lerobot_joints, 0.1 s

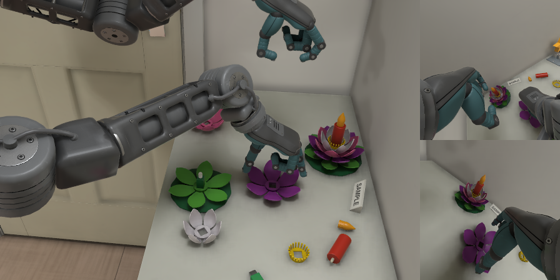R joints 74 -2 -81 50 41 -65 58, 699 60 52, -1 0 -100, 100 1 -1, 68, tips 15 -10 124, 15 103 125, 6 44 74, -10 40 66. L joints 64 13 -30 76 26 -93 27, 703 146 245, 0 -6 -100, -100 -1 0, 25, tips 16 -19 107, 16 -75 107, 6 -43 74, -10 -40 66. Torso joints 288. Base. Camera 639 -572 647, -9 76 -64, 99 11 0
{"right_j1.pos": 74.0, "right_j2.pos": -1.6, "right_j3.pos": -81.0, "right_j4.pos": 50.2, "right_j5.pos": 41.1, "right_j6.pos": -65.1, "right_j7.pos": 58.3, "right_grip.pos": 71, "right_thumb_x.pos": 15.1, "right_thumb_y.pos": -9.6, "right_thumb_z.pos": 123.7, "right_index_x.pos": 15.1, "right_index_y.pos": 103.2, "right_index_z.pos": 124.5, "right_middle_x.pos": 6.2, "right_middle_y.pos": 43.6, "right_middle_z.pos": 74.3, "right_ring_x.pos": -10.1, "right_ring_y.pos": 40.4, "right_ring_z.pos": 65.9, "left_j1.pos": 63.8, "left_j2.pos": 13.4, "left_j3.pos": -30.0, "left_j4.pos": 76.5, "left_j5.pos": 26.0, "left_j6.pos": -93.4, "left_j7.pos": 27.2, "left_grip.pos": 26, "left_thumb_x.pos": 16.0, "left_thumb_y.pos": -19.3, "left_thumb_z.pos": 106.7, "left_index_x.pos": 16.4, "left_index_y.pos": -74.9, "left_index_z.pos": 107.3, "left_middle_x.pos": 6.1, "left_middle_y.pos": -43.3, "left_middle_z.pos": 73.9, "left_ring_x.pos": -10.2, "left_ring_y.pos": -40.0, "left_ring_z.pos": 65.5, "t1.pos": 287.6, "forward.pos": 0.0, "left.pos": 0.0, "turn_left.pos": 0.0}

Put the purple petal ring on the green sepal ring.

{"right_j1.pos": 74.4, "right_j2.pos": -2.1, "right_j3.pos": -85.4, "right_j4.pos": 48.7, "right_j5.pos": 43.4, "right_j6.pos": -62.4, "right_j7.pos": 60.1, "right_grip.pos": 71, "right_thumb_x.pos": 15.1, "right_thumb_y.pos": -9.8, "right_thumb_z.pos": 124.2, "right_index_x.pos": 15.2, "right_index_y.pos": 103.2, "right_index_z.pos": 124.6, "right_middle_x.pos": 6.2, "right_middle_y.pos": 43.9, "right_middle_z.pos": 74.1, "right_ring_x.pos": -10.1, "right_ring_y.pos": 40.4, "right_ring_z.pos": 66.0, "left_j1.pos": 64.0, "left_j2.pos": 13.3, "left_j3.pos": -30.0, "left_j4.pos": 76.3, "left_j5.pos": 26.0, "left_j6.pos": -93.5, "left_j7.pos": 27.2, "left_grip.pos": 26, "left_thumb_x.pos": 16.1, "left_thumb_y.pos": -19.9, "left_thumb_z.pos": 107.2, "left_index_x.pos": 16.4, "left_index_y.pos": -74.9, "left_index_z.pos": 107.2, "left_middle_x.pos": 6.1, "left_middle_y.pos": -43.6, "left_middle_z.pos": 73.7, "left_ring_x.pos": -10.3, "left_ring_y.pos": -40.4, "left_ring_z.pos": 65.0, "t1.pos": 286.5, "forward.pos": 0.0, "left.pos": 0.0, "turn_left.pos": 0.0}
